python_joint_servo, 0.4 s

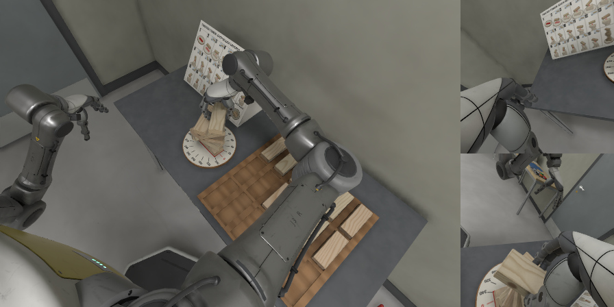R joints 66 37 -56 86 101 -72 -49, 650 -47 965, -1 0 -100, -24 97 0, 45, tips 13 19 134, 26 81 136, 7 81 136, -11 47 60. L joints 6 23 -6 140 7 -109 33, 476 336 949, -1 0 -100, -97 -26 1, 104, tips 9 10 133, 25 -112 135, 6 -113 135, -11 -113 131. Torso joints 768. Base. Camera 175 -276 1587, 48 19 -86, 37 -93 1
right.servo_j([1.144, 0.651, -0.979, 1.509, 1.766, -1.260, -0.861])
right.gripper.move(0.045)
right.move_thumb(0.013, 0.019, 0.134)
right.move_index(0.026, 0.081, 0.136)
right.move_middle(0.007, 0.081, 0.136)
right.move_ring(-0.011, 0.047, 0.060)
left.servo_j([0.102, 0.398, -0.103, 2.449, 0.129, -1.909, 0.568])
left.gripper.move(0.104)
left.move_thumb(0.009, 0.010, 0.133)
left.move_index(0.025, -0.112, 0.135)
left.move_middle(0.006, -0.113, 0.135)
left.move_ring(-0.011, -0.113, 0.131)
torso.move(0.768)
base.move(0.000, 0.000, 0.000)

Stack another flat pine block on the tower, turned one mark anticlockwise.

right.servo_j([1.219, 0.477, -0.999, 1.290, 1.786, -1.318, -1.019])
right.gripper.move(0.030)
right.move_thumb(0.014, 0.035, 0.131)
right.move_index(0.025, 0.074, 0.135)
right.move_middle(0.007, 0.073, 0.134)
left.servo_j([0.103, 0.398, -0.101, 2.451, 0.131, -1.912, 0.569])
